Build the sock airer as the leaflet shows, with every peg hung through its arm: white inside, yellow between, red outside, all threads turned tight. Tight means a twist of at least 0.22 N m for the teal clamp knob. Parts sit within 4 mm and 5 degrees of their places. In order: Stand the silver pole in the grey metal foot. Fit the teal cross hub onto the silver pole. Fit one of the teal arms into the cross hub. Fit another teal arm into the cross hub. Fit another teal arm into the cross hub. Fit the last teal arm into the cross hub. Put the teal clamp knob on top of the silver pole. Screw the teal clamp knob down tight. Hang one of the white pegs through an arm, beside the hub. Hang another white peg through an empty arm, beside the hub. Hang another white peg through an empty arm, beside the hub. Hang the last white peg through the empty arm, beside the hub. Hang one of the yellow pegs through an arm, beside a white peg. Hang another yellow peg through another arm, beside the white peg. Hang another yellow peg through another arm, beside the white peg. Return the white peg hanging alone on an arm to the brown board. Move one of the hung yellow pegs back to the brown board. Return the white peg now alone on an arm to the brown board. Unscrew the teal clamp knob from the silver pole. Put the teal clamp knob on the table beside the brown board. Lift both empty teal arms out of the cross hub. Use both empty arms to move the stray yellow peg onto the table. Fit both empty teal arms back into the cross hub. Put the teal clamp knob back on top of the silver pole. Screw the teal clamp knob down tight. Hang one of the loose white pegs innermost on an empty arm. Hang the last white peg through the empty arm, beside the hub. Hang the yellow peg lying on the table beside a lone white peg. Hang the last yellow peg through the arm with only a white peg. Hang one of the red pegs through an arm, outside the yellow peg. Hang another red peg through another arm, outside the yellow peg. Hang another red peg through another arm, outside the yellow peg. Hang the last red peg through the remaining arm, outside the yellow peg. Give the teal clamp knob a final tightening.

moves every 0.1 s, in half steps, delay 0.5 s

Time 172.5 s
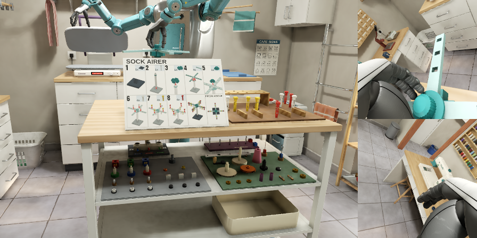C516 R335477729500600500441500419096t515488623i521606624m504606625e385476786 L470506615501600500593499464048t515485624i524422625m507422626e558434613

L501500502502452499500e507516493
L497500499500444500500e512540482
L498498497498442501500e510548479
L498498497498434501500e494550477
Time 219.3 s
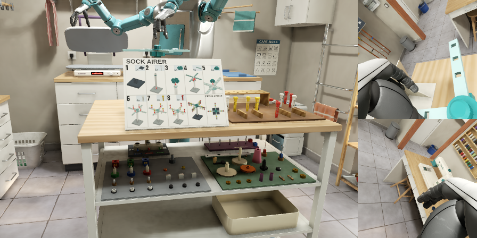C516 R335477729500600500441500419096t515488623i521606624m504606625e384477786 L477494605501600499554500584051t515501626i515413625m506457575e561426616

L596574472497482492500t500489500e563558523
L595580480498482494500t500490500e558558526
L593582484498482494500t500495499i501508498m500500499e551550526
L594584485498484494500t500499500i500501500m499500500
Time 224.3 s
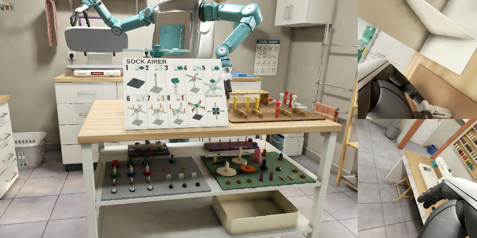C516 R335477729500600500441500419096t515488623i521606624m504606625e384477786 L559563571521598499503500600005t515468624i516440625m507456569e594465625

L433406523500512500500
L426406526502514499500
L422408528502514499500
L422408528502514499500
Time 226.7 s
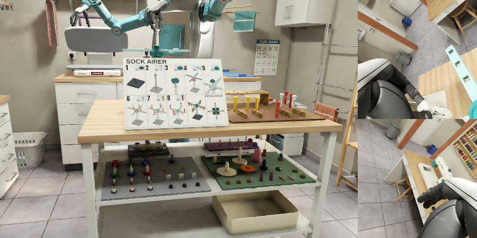C516 R335477729500600500441500419096t515488623i521606624m504606625e384477786 L468486603515598484577499563005t515468624i516440625m507455563e552439611

hold
hold
hold
L501506502498500504500
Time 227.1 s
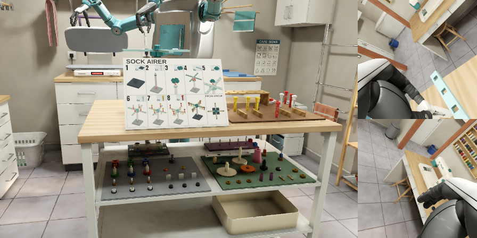C516 R335477729500600500441500419096t515488623i521606624m504606625e384477786 L454488608511598481588499547005t515468624i516440625m507455563e542440611

L502514503494502506500
L502518503
L501516502
L500512500
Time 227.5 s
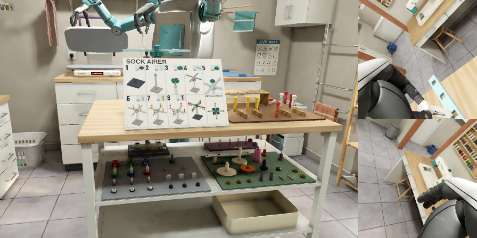C516 R335477729500600500441500419096t515488623i521606624m504606625e384477786 L453489609511598481590499544005t515468624i516440625m507455563e541440611

L500510500
hold
hold
hold
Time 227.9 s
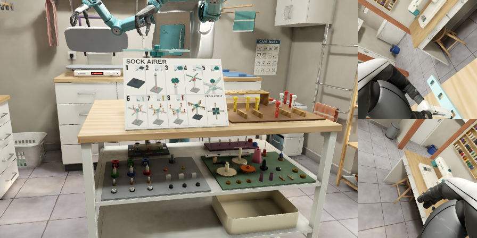C516 R335477729500600500441500419096t515488623i521606624m504606625e384477786 L453491609508597478590502543005t515468624i516440625m507455563e542442610

L500518500
L501538497t502490497
L501554497
L502558499
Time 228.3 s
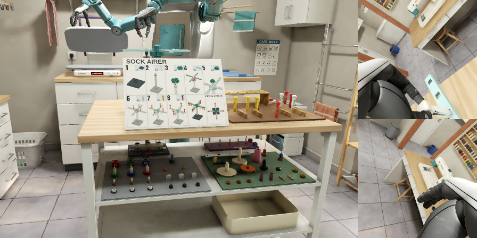C516 R335477729500600500441500419096t515488623i521606624m504606625e384477786 L453493609508597479590502543005t515468624i516440625m507455563e542443610

L500548500
L500532500
L500516500
hold
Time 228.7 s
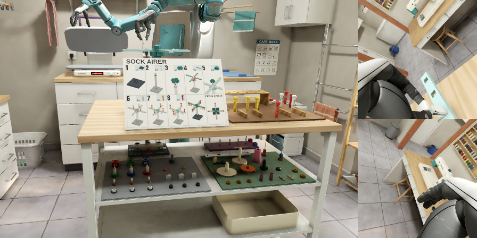C516 R335477729500600500441500419096t515488623i521606624m504606625e384477786 L453498609508597479590502543005t516468624i516440625m507455563e542445610

hold
hold
L500498500500504500500
L500498500500508500500t500494499i501507498e509490499
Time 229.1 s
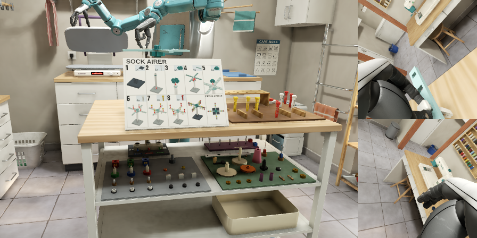C516 R335477729500600500441500419096t515488623i521606624m504606625e384477786 L453507609508597479590502544005t516468624i516439625m507455563e541450609

Lt500498499i500502499
Lt500501500i500499500
L500500500500502500500t500501500
Lt500502500i500498500
Lt500502500i500498500
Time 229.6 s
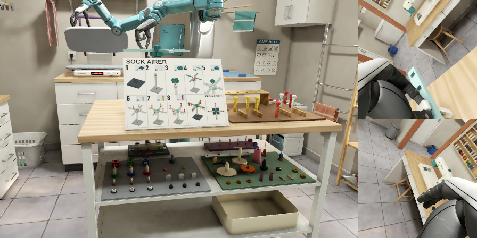C516 R335477729500600500441500419096t515488623i521606624m504606625e384477786 L453507609508597478591502542005t516468624i516439625m507455563e541451609

Lt500505500i500494500m500500502
hold
Lm500501507
Lm500500506
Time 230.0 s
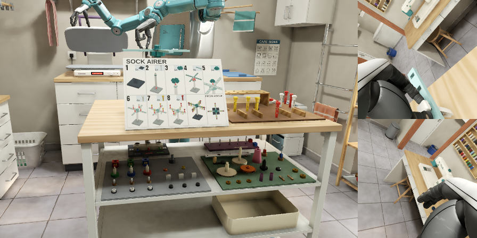C516 R335477729500600500441500419096t515488623i521606624m504606625e384477786 L453507609507597478592502540008t516469624i515438625m507455563e542450609

Lm500500506
hold
Lt500501500
Lm499500502
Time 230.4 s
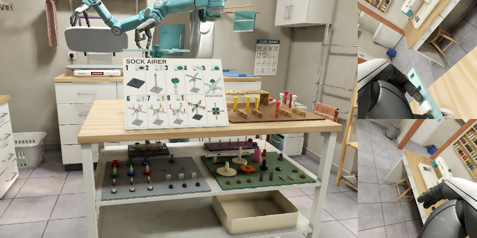C516 R335477729500600500441500419096t515488623i521606624m504606625e384477786 L453507609507597478592502539015t516474624i515433625m507455565e542450609

hold
Lm500500502
L498492501500498500500
L499476503500496500500
L508458494501488502500t500501501i500499500m500500501
L526448478501474502500
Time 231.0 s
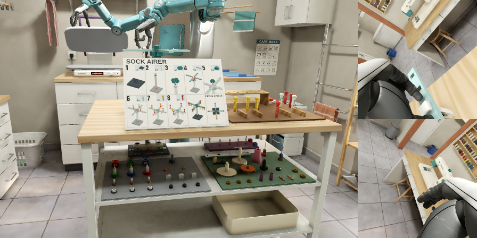C516 R335477729500600500441500419096t515488623i521606624m504606625e384477786 L453507609507597478592502539016t516475624i515432625m506456572e542450609

L553454457503458501500
L579472438506444501500
L596490431505436504500e557494503
L606502436505436504500e564498505
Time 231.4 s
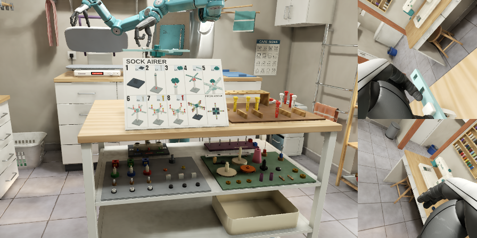C516 R335477729500600500441500419096t515488623i521606624m504606625e384477786 L453504609507597478591502541016t516475624i516431625m507456573e542449609

L613508446504440502500
L615516456502442503500
L616524468502448503500
L619534480502454503500
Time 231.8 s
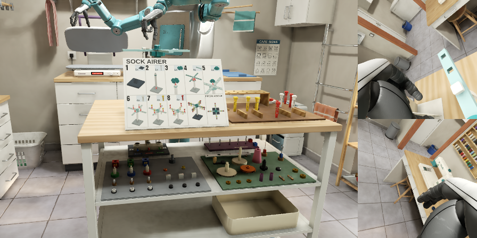C516 R335477729500600500441500419096t515488623i521606624m504606625e384477786 L466496599512598485572502569018t515476625i516430625m506456574e549445610

L620538489501458502500e584522528
L619540498501460502500e581518535
L616542501501464502500
L618544503501464502500
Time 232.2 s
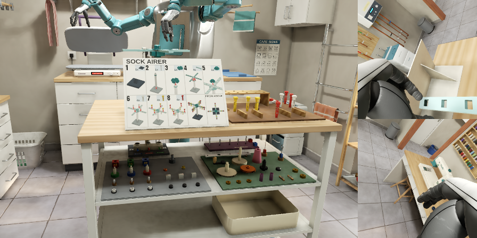C516 R335477729500600500441500419096t515488623i521606624m504606625e384477786 L490498589513599493536502593018t515476625i516430625m506456574e564447611

L618544503501464502500
L616542501499464503500
L616542501499464503500
L618542503499464503500
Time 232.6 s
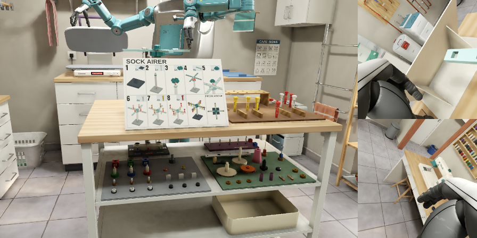C516 R335477729500600500441500419096t515488623i521606624m504606625e384477786 L515506587512599498507501600018t515476625i516430625m506456574e582451617

L618544503499464503500
L619544502499464503500
L619542502498464501500e541508564
Re500500500 L618542503498464501500e534510562
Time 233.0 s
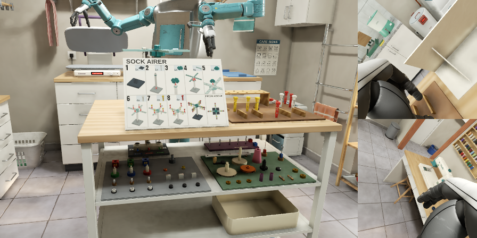C516 R335477729500600500441500419096t515488623i521606624m504606625e384477786 L539515588510599501481501598018t515476625i516430625m506456574e598456629

L616542501499464503500
L616542501498464504500
L618544503498464501500
L618542503498464501500
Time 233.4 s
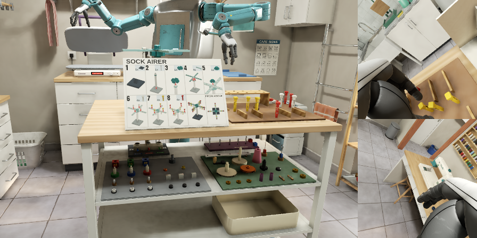C516 R335477729500600500441500419096t515488623i521606624m504606625e384477786 L564524588507600503456500590018t515476625i516430625m506456574e611458643

L618542503497464502500e509506528
Re500500500 L618542503497464502500e507510522
L618542503497464502500e502510511
L618540503496464501500e499506498
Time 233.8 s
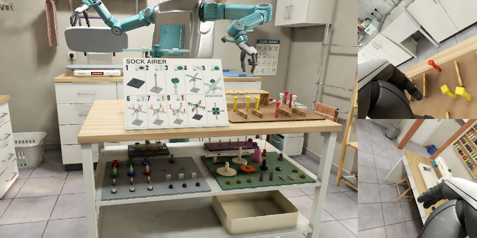C516 R335477729500600500441500419096t515488623i521606624m504606625e384477786 L589534589504600504434500575018t515476625i516430625m506456574e617459655

L610540503497466499500e495508489
L600536503497468499500
L586530503497472499500
L570526501497478499500
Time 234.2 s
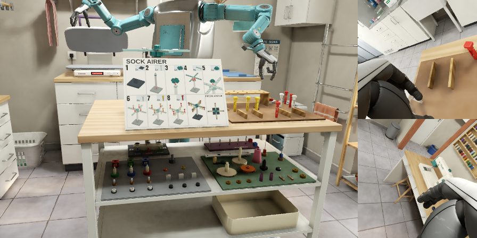C516 R335476729500600500441500419096t515488623i521606624m504606625e384477786 L614542589501600503416499555018t515476625i516430625m506456574e619460661

L550518500497484499500
L534512501499490498500
L520506501500494500500
hold
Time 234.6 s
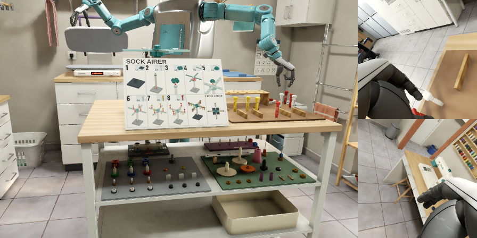C516 R335477729500600500441500419096t515488623i521606624m504606625e384476786 L636551590500600502406499533018t515476625i516430625m506456574e619461659

hold
hold
L499510488499494498500e487496470
L501520480499490498500e473490446
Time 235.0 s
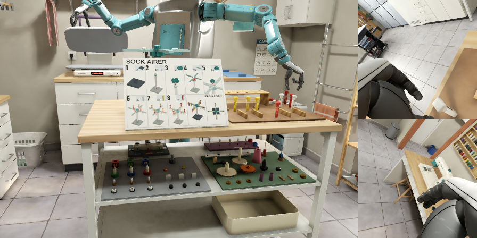C516 R335477729500600500441500419096t515488623i521606624m504606625e384477786 L646554590500600500403500523018t515476625i516430625m506456574e617462655

L499528477499490498500e465494437
L499532484500492500500e463500438
L500528493
L502522499
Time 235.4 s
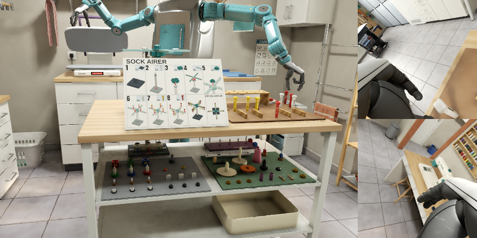C516 R335477729500600500441500419096t515488623i521606624m504606625e384477786 L647555590499600500402499522018t515476625i516430625m506456574e617462654

hold
L500504500
hold
Lt500493500i500505500
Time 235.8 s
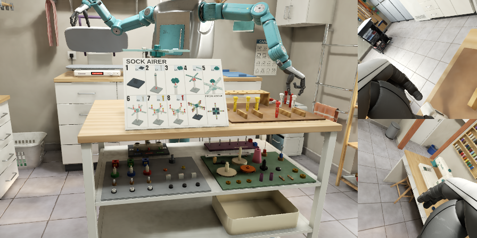C516 R335477729500600500441500419096t515488623i521606624m504606625e384477786 L647561586500600500401500515018t515476625i516430625m506456574e610461642

hold
Lt500493500
Lt500494500i500505500
Lt500494500i500505500
Lt500499500i500501500
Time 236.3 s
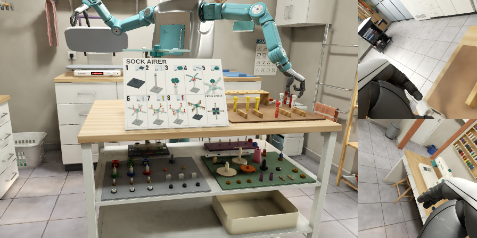C516 R335477729500600500441500419096t515488623i521606624m504606625e384477786 L647563586500600500401500515018t515476625i516431625m506456574e607462638

Lt500495498i500504498m500500499
Lt500491497i501508497m500500497
Lt500488496i501511497
Lm500500497
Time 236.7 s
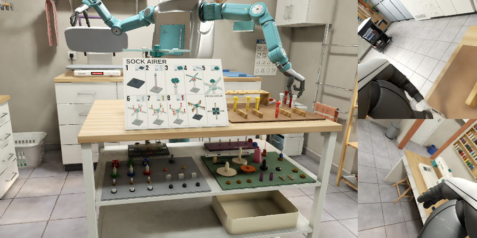C516 R335477729500600500441500419096t515488623i521606624m504606625e384477786 L647563586500600500401500515007t516468625i516436626m506456574e607462639

Lt501489497m500500497
Lm500500497
Li502511497m500500497
hold
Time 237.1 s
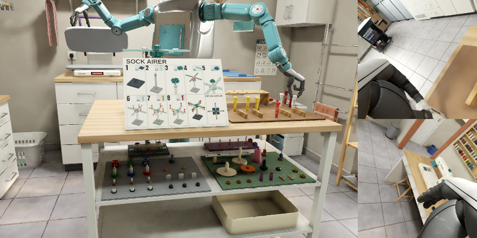C516 R335477729500600500441500419096t515488623i521606624m504606625e384477786 L647563586500600500401500515006t515467625i515437625m507456572e607462639

Lm500500497
L500496500
L500484500
L498466501m500500497e526488531
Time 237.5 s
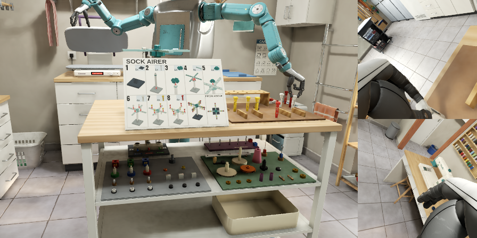C516 R335477729500600500441500419096t515488623i521606624m504606625e384477786 L647563586500600500401500515005t515467624i515437625m507456569e607462639

Re499500498 L487444502500510500500e534476552
L471424500500522500500
L443414497500542500500
L417416495499558498500
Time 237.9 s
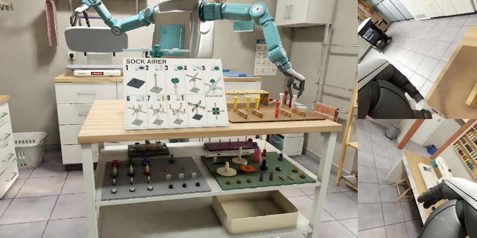C516 R335477729500600500441500419096t515488623i521606624m504606625e384477786 L647562586500600500401500515005t515467624i516437626m507456566e607462639

L406418496499568498500
L403418495500570500500
L403418495501570502500
L401418496501570502500
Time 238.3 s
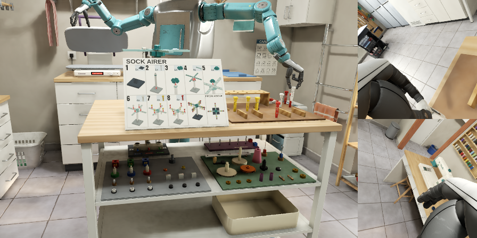C516 R335477729500600500441500419096t515488623i521606624m504606625e384477786 L643549586500600500403500526005t515467624i516437626m507456563e614458649

L402420498500570500500
L402420498500570500500e502476532
L402420498501570502500e501480523
L401420496501570502500
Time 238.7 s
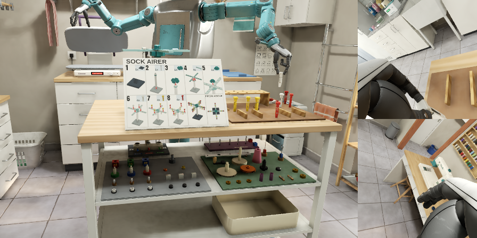C516 R335477729500600500441500419096t515488623i521606624m504606625e384477786 L623532585501600499426502567005t515467624i516437626m507456563e620451665

L401420496499570503500t502490497m500499499
L400422497499568503500
L397426501499564503500e497504481
L394432506501562502500e497512471
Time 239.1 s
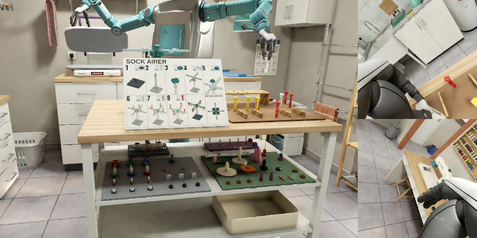C516 R335477729500600500441500419096t515488623i521606624m504606625e384477786 L603514585502600498467502595005t515467624i516437626m507456563e621445673

L388440512501556502500e495514460
L384448517501550502500e493518450
L381460524501542502500
L381468531501536502500
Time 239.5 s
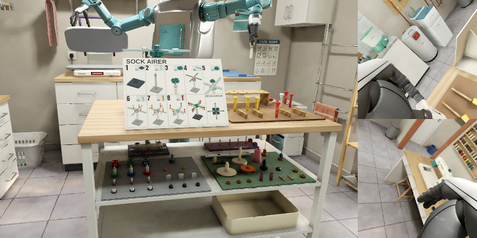C516 R335477729500600500441500419096t515488623i521606624m504606625e384477786 L583497584501600497516503599006t515467624i516437626m507455562e621441674

L382478536501528502500
L381484539501522502500
L381488541499520503500
L382488543499520503500
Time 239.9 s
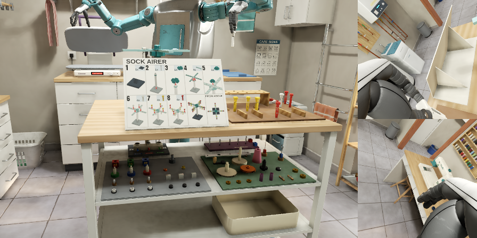C516 R335477729500600500441500419096t515488623i521606624m504606625e384477786 L560485587500600497552502586006t516467624i516437626m507455562e620443666

L382488543500520500500
L381488541500520500500
L381490541501518502500
L382492543501518502500e389532413
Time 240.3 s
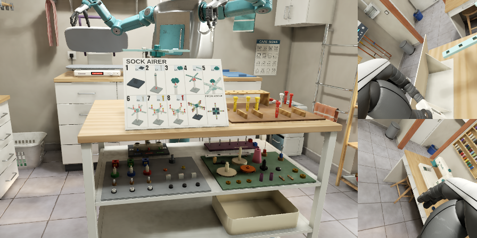C516 R335477729500600500441500419096t515488623i521606624m504606625e384477786 L535481595499600498567502574006t516467624i516437626m507455562e615447651

L385496548498520501500e384522428
L389502553498520501500e380514443
L390514559501518502500e386516456
L398524563501516502500
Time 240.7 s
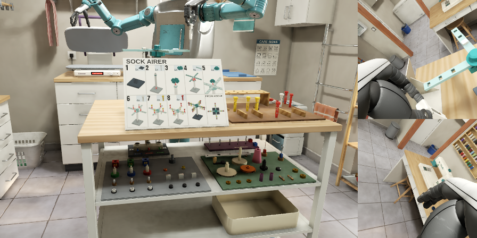C516 R335477729500600500441500419096t515488623i521606624m504606625e384477786 L510478604498600498577503563006t516467624i516437626m507455562e601455631

L412530563498514501500
L426534562498512501500
L444534552500510500500
L458530542501508502500
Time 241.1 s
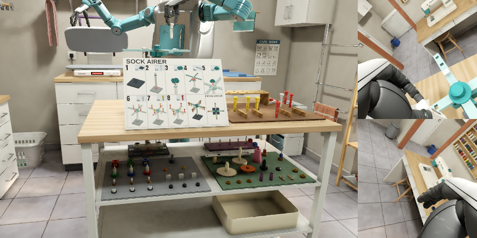C516 R335476729500600500441500419096t515488623i521606624m504606625e384477786 L486478614498600498585503552006t516467624i516437626m507455562e576461615

L474522529
L485514520
L494506509500502500500
hold
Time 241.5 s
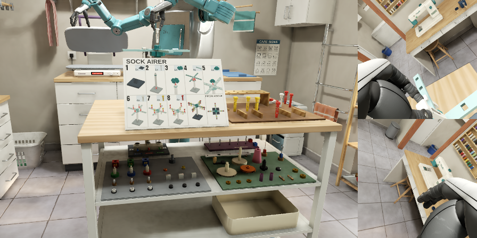C516 R335477729500600500441500419096t515488623i521606624m504606625e384477786 L468485627498600498590503544006t516467624i516437626m507455562e555464610

L500502500
hold
L500500500
L501504502498500501500
